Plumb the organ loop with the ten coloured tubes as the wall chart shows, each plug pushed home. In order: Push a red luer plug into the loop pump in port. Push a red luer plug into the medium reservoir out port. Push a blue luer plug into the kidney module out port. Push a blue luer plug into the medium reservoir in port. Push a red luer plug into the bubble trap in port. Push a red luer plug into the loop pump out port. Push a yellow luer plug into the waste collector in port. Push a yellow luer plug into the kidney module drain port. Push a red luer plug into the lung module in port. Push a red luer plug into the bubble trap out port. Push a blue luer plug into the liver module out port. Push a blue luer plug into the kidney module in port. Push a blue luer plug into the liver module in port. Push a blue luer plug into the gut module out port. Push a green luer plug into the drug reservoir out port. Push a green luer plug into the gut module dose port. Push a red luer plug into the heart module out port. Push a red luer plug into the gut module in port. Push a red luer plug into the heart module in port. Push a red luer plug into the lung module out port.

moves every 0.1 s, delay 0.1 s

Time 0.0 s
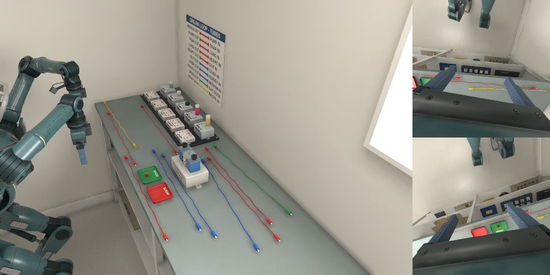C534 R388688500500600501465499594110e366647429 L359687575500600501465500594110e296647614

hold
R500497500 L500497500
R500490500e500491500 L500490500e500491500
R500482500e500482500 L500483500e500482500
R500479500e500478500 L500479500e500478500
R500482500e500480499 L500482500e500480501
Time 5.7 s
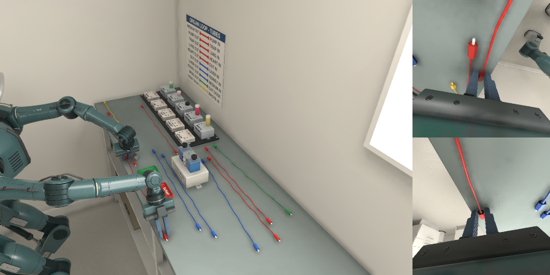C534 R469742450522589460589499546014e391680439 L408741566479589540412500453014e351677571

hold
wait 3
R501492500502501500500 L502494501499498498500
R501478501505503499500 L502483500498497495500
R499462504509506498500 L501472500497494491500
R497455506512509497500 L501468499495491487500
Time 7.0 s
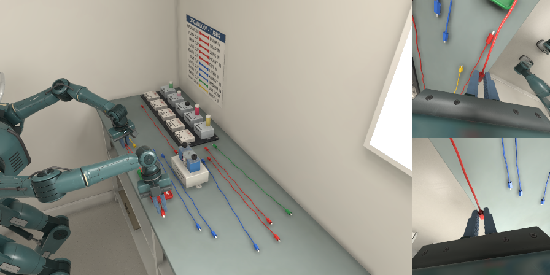C534 R467713456523596484595481525013e387668434 L409720566499596528426518435013e343660584

R493460526514509496500 L503468504494490486500
R492461529515509496500 L503468505494490487500
R491463532515510496500 L503468506494491487500
R489467535514510496500 L503469508495491486500
R489470537514510496500e494487501 L503469509495490486500e479483512
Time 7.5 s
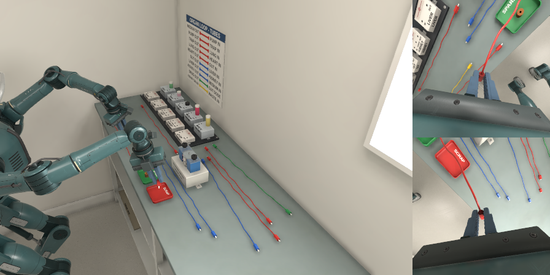C534 R463690471528596506596472500013e384660434 L411703569520596519446527421013e333649593

R488473539515510496500e494488500 L503468510495490486500
R487477541515509497500 L502469511495490486500
R487481544515509497500 L502470514495490486500
R486486546515510496500 L503471516494491486500
R485491547515510496500 L503472518494491486500
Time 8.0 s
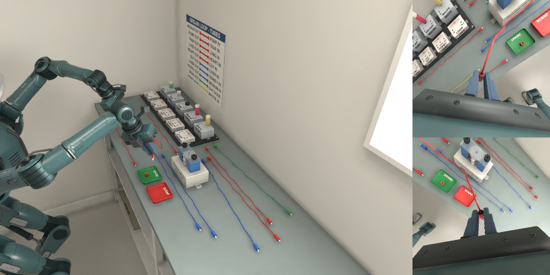C534 R456676493537589526592469474013e382655435 L412685575543589517470531410013e322642600

R486495546515510496500 L502474521495490486500
R486499546515509496500 L502479526495490486500
R486503546515509496500e499496504 L502486529495491487500
R485507546515510497500 L501495531495491487500
R485509545514510497500 L501503531495490486500
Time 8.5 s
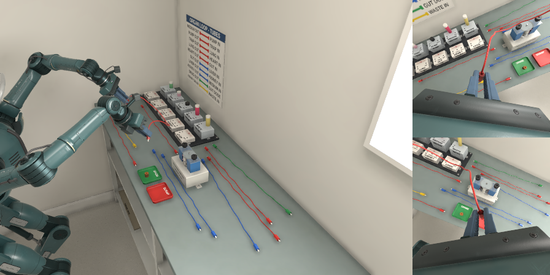C534 R448674519550577541582474450013e382654436 L413673587562577517495526404013e311640608

R486511545514510496500 L501510530495490486500
R487513543515510496500 L501514529495491486500
R486515542515510496500 L501518527494491486500e485510516
R486516542515510496500 L501520525494490486500e489515517
R487516542515509497500 L501520524495490486500e493523520
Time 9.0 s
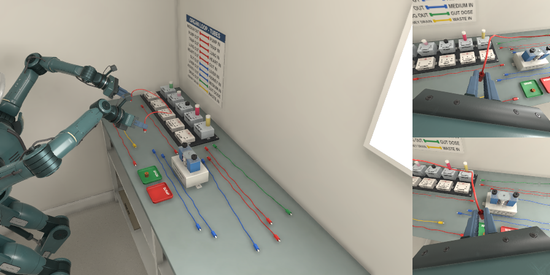C534 R440680543563560549569485429013e383652445 L414678604577560523518514403013e302645619

R488516540515509497500 L500520522495491487500
R490513531512508497500 L500516517496493490500
R492509521508506498500 L500511512497495493500
R496504510505503499500 L500505506498497496500
hold
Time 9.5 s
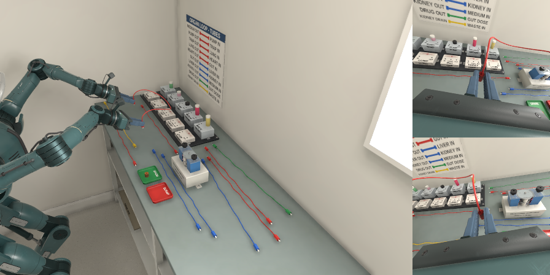C534 R433688561573545551557499418013e385655459 L414687614584545531534501406013e299656627

L500500500
hold
hold
hold
hold
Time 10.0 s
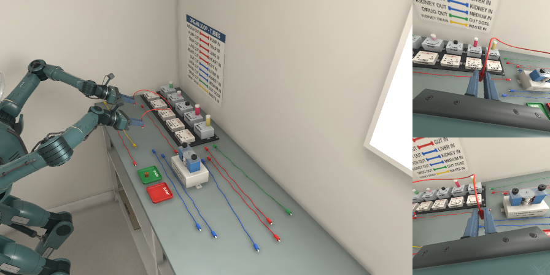C534 R433688562574544551557500418013e385655460 L414688615584544532535500406013e299656627

hold
hold
B504501501
B514503504
B527507508
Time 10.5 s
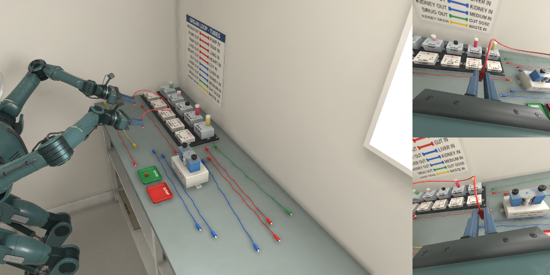C534 R434688563574544551557501418013e385655460 L414687616584543532535500406013e299656627

B539510512
B549512515
R501501501 B555514517
B559515517
B560515518
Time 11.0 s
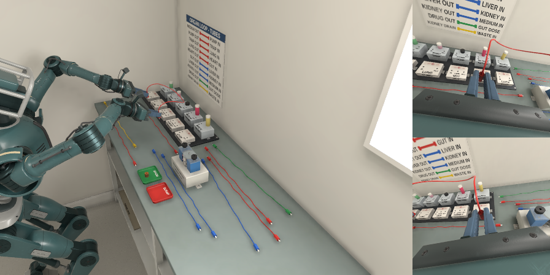C534 R452688586571544555561501421013e406655478 L429688637582544536540500408013e312656641

B559515518
B554514516
B546511514
B536509511
B525506508
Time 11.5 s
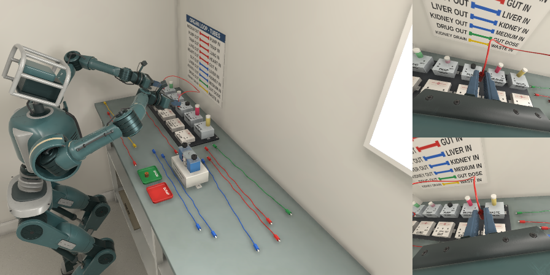C534 R471689614567544559566500425013e433655505 L446688664580544541546500411013e329656661

L499499499 B512503504
hold
hold
hold
hold
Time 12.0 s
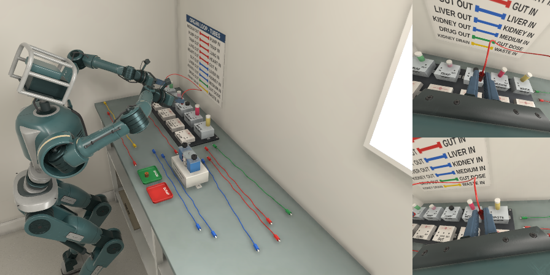C534 R474688618567544560567500425013e439655511 L448688668580544542547500412013e332656665

hold
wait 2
R505494509 L506494507
R511487518 L514488515
R516485528 L521488523
R520488534 L526491528
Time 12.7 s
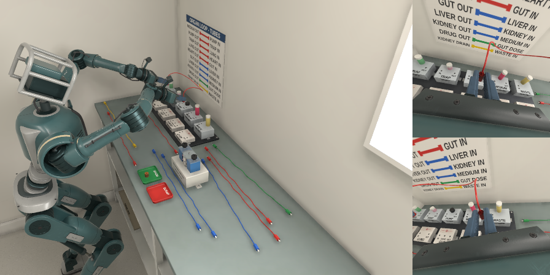C534 R476685622567544560567501425013e438655514 L451685671579544542547500412013e334656665

R522498537 L527502529e523503494
R521510536 L525515527
R518525530 L520527522
R513536523500500500500 L515536517
R509542516 L510541511
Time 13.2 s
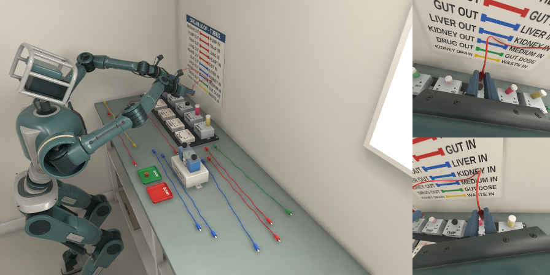C534 R487688640566545560567501425013e433664535 L464690686579544542547500412013e346660663

R506544510 L506542506e510519503
R503546506 L503543504e508519503
R501545503 L502542502e507520503
R501536501 L500534501
R500524500 L500522500
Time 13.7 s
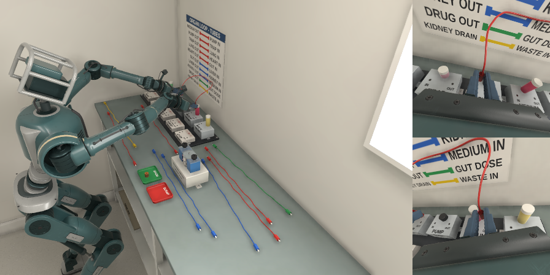C534 R490712646567545560566501425013e433678542 L467713690579544542547500412013e351671665

R500511500 L499510500
R500503500 L500503500
hold
hold
R500500500
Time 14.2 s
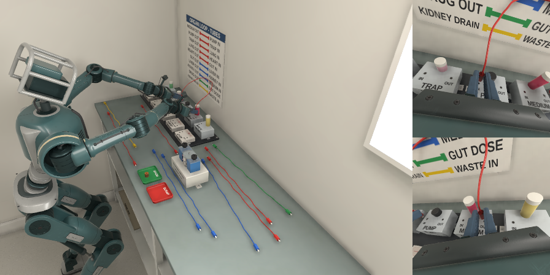C534 R490718646567545560566501425013e433682542 L467719690579544542547500412013e352675665

hold
R500502500e499498502 L500502500500500501500
R500506500500500501500 L500506500
R500507500 L500507500499499501500
R500507500 L500506500
R500505500 L500504500500500500500
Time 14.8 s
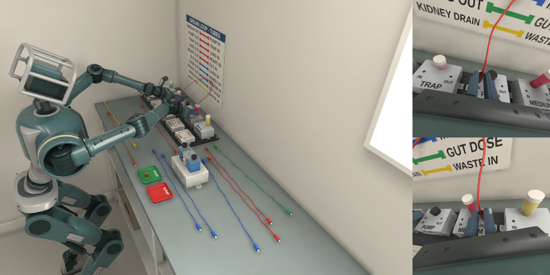C534 R490720646566545560566501425013e433682543 L467721690579545542547500412013e352675665

L500503500
R500502500 L500502500
R500502500 L500502500
R500505500499500501500 L499506500499500501500
R499511500497500502500 L499512501499500503500
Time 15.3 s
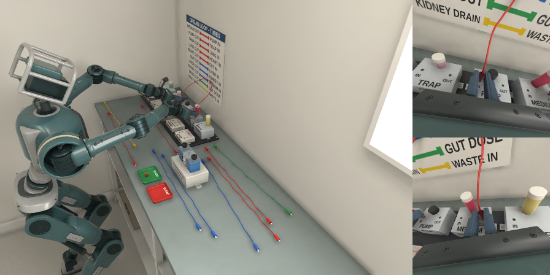C534 R490722646566545560566501425013e433683543 L468722690579545542547500412013e353676665

R499517500497500503500 L499518501498500505500
R499523501496500505500 L498524501497500506500
R499527501495500506500 L498530501497499507500e504510499
R499531501495500506500 L497534502497499508500
R499530501 L497533502
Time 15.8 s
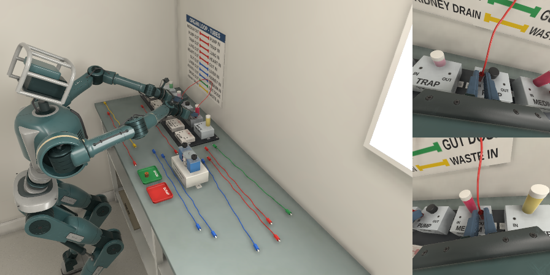C534 R490724646565548559566501425013e431685545 L468724690578547542547500412013e354678665

R499530501495500505500
R499525500496500504500 L498527501497500506500
R499515500498500502500 L498516501499500503500
R499507500499500501500 L499508500500500501500
R499501500500500500500 L500501500500500500500
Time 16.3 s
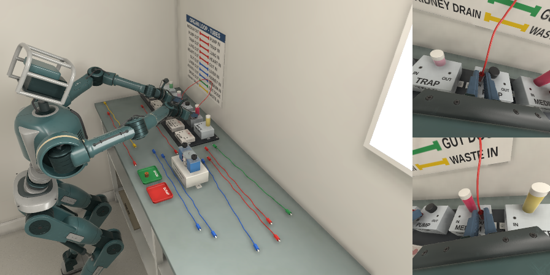C534 R490724646566546559566501425013e432685544 L468724690579546542547500412013e353680666

R500498500501500499500 L500498500500500500500
hold
hold
hold
hold
R499498500500500500510 L500498500501500499510
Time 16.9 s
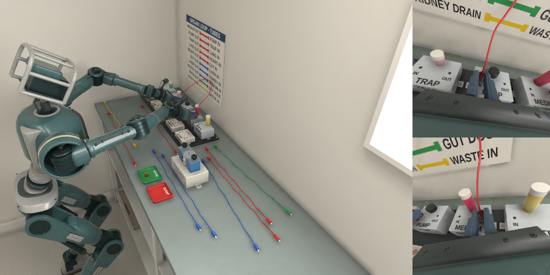C534 R490724646566545559566501425013e433684543 L468724690579545542547500412013e352680666

R499498500500500500508 L500498500501500499508
hold
hold
R496498496 L494498497
R487492488e508483485 L485492492e486492506
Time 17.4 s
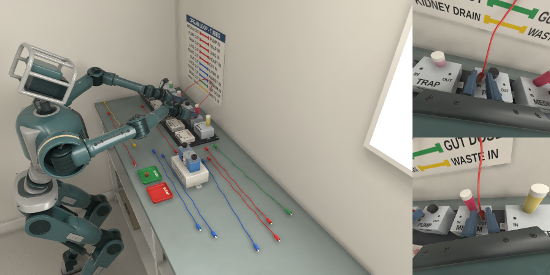C534 R490723646566545559566501425021e433684543 L468723690579544542547500412021e352680666

R481482479498498500500e512471475 L479485488501502503500
R480474472493495501500 L477481485502506508500
R485471465489493503507 L480478482503508511507
R491473459488492503500 L485477480504509513500e487478498
R496478454487491503500 L489478476504510514500e493481496
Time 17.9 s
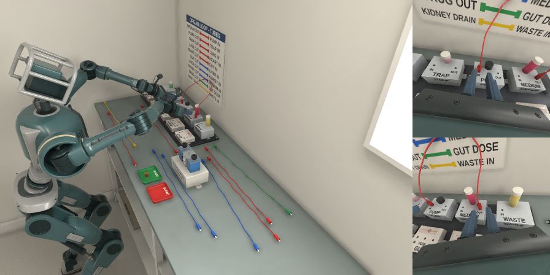C534 R482713634562552559571495430023e438669529 L458715683577551538540507409025e343670668

R499483451487491503500 L491481473504510514500e498482494
R501486449487491503500 L492484470505510513500e502482492
R502489448487491503500 L493486468505510513500
R503492448487491503500 L494489467504510514500
R504494448487491503500 L494491466504510514500
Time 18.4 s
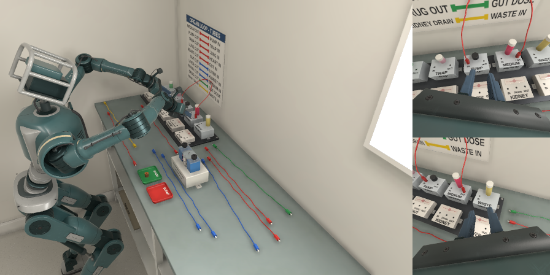C534 R481703607550567554582484445028e441658504 L452705667568567529519523404028e342660665

R505496447487492503500 L494493466504510513500
R505496446487492503500 L495494466504510513500
R504498446487491503500e495500465 L495497465504510513500
R505500447487491503500 L496498465504510513500
R505501447487492503500 L495499465504509513500
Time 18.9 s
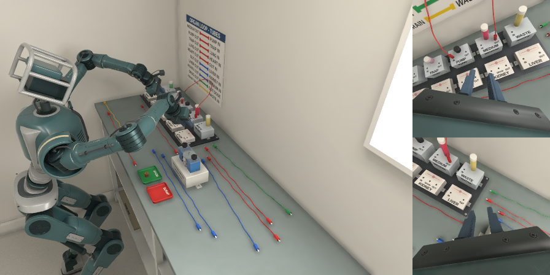C534 R483701578539581544590476464028e440657482 L449701648554581523493531405028e348653658

R506501446488492503500 L495501465504509513500
R506502446488491503500 L496502465504510513500
R506503446487491503500 L496503465504510513500
R506504446487492503500 L496505465504510514500e521493476
R507505446487492503500 L495505466504510514500
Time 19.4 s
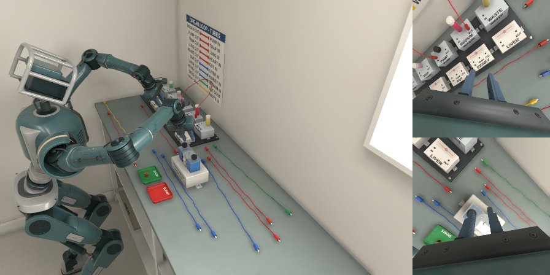C534 R486702548528591529596475485028e436661466 L447702629536591521467534412028e359649648

R507506446487492502500e492504482 L495506466505510513500
R507507446487492502500e491504482 L496508466504509513500
R506508447487492503500e492506483 L496508467504509513500
R507509447487492503500e493507485 L496509467504510513500
R507509447487491502500e493507486 L496511467504510513500
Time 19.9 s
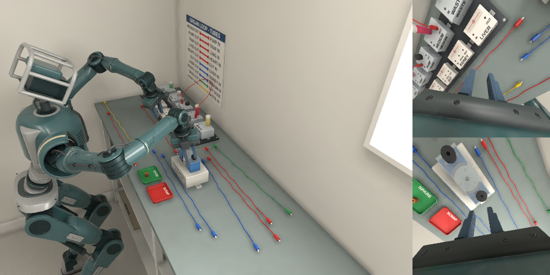C534 R490705519521597510597478506028e432665456 L444705610516596524444529423028e371648634

R507511447488491502500 L496512468504510513500
R507512447488492503500 L497514469504510513500
R507513448487492503500 L497516470504510513500
R507516449487492502500 L496517471505510513500
R507519449487492502500 L496520473505510513500
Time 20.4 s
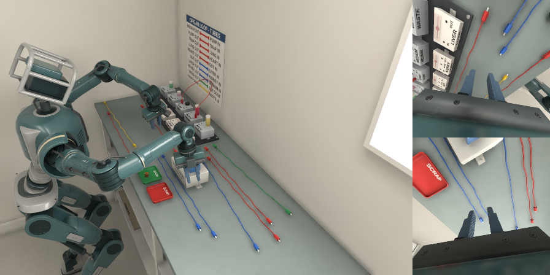C534 R494712489517598490596486526028e428670448 L443713592497595530424517437028e383654618

R506523452487491503500 L497524477504509513500
R506529457487491503500 L498527482504509512500
R505530469490493502500 L498527488503508510500
R502527484494496501500 L498523494502505506500
R500518495497498500500 L499515500501503503500
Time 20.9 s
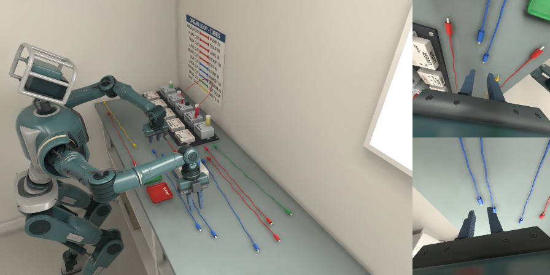C534 R498725465515594471591498542028e425677443 L441726581480590539412502452028e391666602

R500508500 L500506501
hold
hold
hold
R502511497 L499511499500501499500
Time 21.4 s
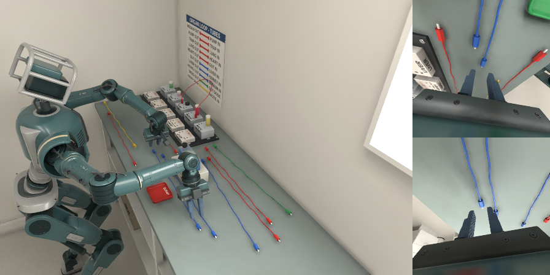C534 R498730464516594469590500544028e425678442 L441730580479589541411500455028e392668601

R504521494e501511499 L499522499
R503523495 L500523499501501500500
R501518499 L500519500
R500514501500499499500 L499515500
R499512500 L499512500
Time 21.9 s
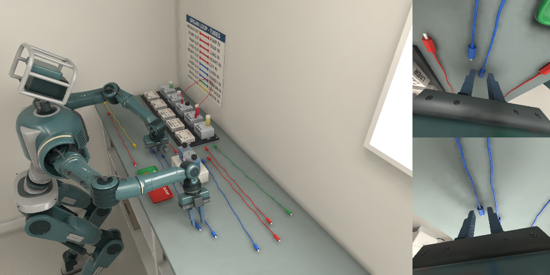C534 R499740463516594469590499544028e426682442 L441739580480589542410501456028e393673601

R500508500 L500507500
R500503500
R500502500
R500502500500500500472 L501503500500500500472
hold
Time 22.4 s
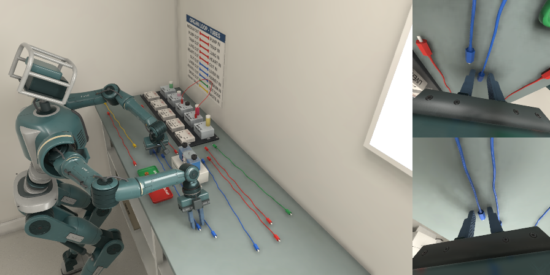C534 R499742463517593468589499545027e426682442 L440741580480589542410501456028e393674601

hold
L502503501
hold
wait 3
R501489501502502500500 L502493501499500498500
R501474502504503499500 L502482501498499497500
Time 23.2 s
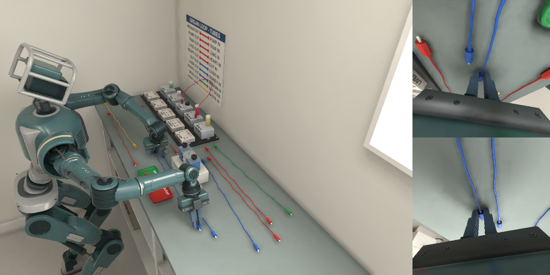C534 R499742463517593468589499545013e426683442 L440741580480589542410500456013e393674600

R498459505506505498500 L501470500497496494500
R495452508509507497500 L500464499496494492500
R493450513510507497500 L500462501495493491500e489470514
R490452517510507497500 L500462502495493491500
R488454522510508497500 L500462503495493491500
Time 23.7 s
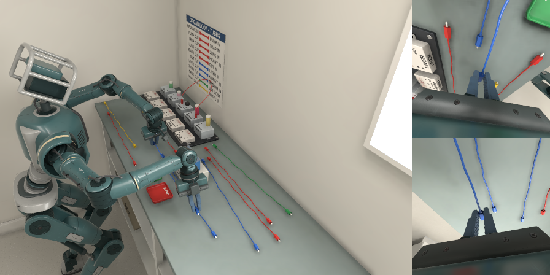C534 R497721466518596480593490535013e423680440 L441726580488593535414509449013e389662607

R486456525510508497500 L500462504496493490500
R483460529510507497500e498488501 L500462505496493490500
R481463532510507497500 L499462506495493491500
R480466535510508497500 L499463509495493491500
R479469538511508497500 L498464510496493491500
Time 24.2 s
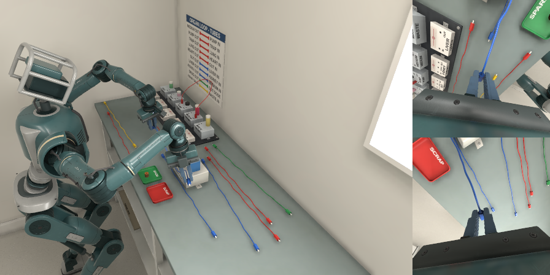C534 R488697481522597496596479518013e422674440 L440704582502597526425519437013e381649615

R479472540511507497500 L498464512496494490500
R479474541511507496500 L498465514495494490500
R479477544510508496500e502486508 L499466517495493491500
R479480545510508497500e502484509 L500467520495493491500
R480482546511507497500e504484512 L502470524496493490500
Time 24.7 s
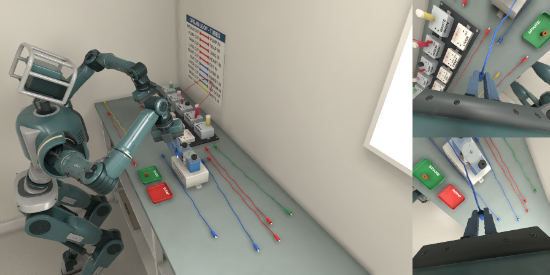C534 R476682503529595511596471499013e424668444 L439685590517597519437525426013e370640624

R482484548511507497500e505485513 L504473527496493490500
R484487549511508497500e506484516 L507477529496494491500
R485489550511508497500e506483518 L510481532495494491500
R486491551511507497500 L513486534495493490500
R488493552511507496500 L517490534496493490500
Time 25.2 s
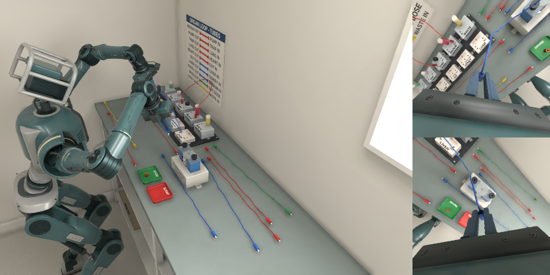C534 R466673529537590524592467479013e426659452 L442671605533594513452529417013e361638634

R491495552511507496500 L520494534496493490500
R493497552511507497500 L521498533496493490500
R495499553511508497500e506483531 L522501533496493490500e497508512
R496500553510508496500e504483534 L523504532495494490500e499509511
R498502553510507496500e505486536 L524506531495494490500
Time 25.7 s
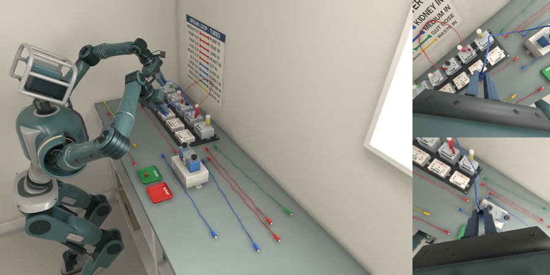C534 R461671558547581536586468460013e431650468 L452668623548587511470529409013e359642642

R500505552511507497500e505490537 L523509531496493490500
R501507552511507496500 L524512529496493490500
R502510551511508496500 L523514528496493490500
R503513551511508496500 L522517527496493490500
R504515550511507496500 L521520525495494490500
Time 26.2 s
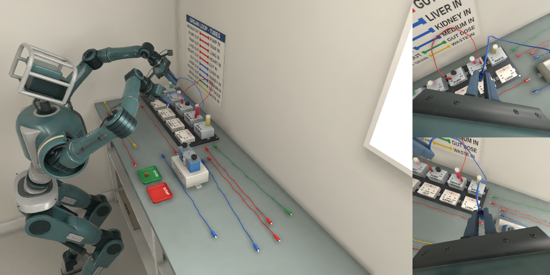C534 R460674587557570543577472442013e433644489 L465673640562577511486525404013e360649647

R504518548511507496500 L520523523495494490500
R505521546511508497500e499506544 L519525522496493490500
R505525543510508497500e498509544 L517528519496493490500
R506529540510508496500e498515543 L515530517495494490500
R506534537511507496500e499521540 L513532515495494490500
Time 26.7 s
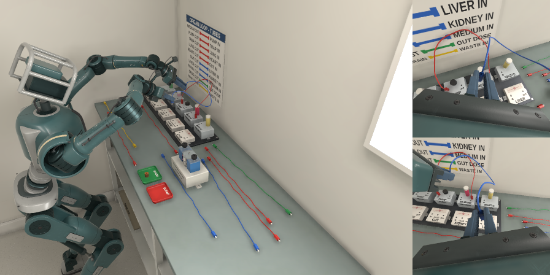C534 R462685614567558546566481427013e433647514 L476686653574566514503518402013e361658653

R505538533511507496500e499525538 L511533512496493490500
R505542526510508496500e499528535 L508534509496493491500
R504545520510508496500e498531532 L506536508495493491500
R504547514511508496500e499534527 L504537506495493490500
R503547509510507496500e499534523 L503536503496494491500
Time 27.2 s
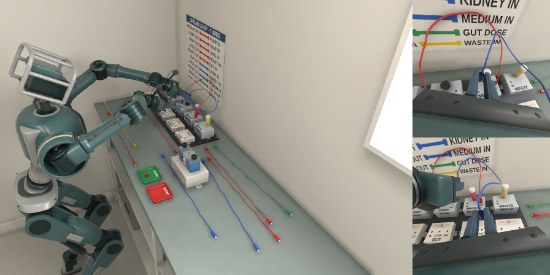C534 R465707630578544546553493416013e432661534 L482705660583552519518507402013e362667656

R501538504507505498500 L502528501497496494500
R500526501504503499500 L501519500498498497500
R501513499 L500509500
hold
hold
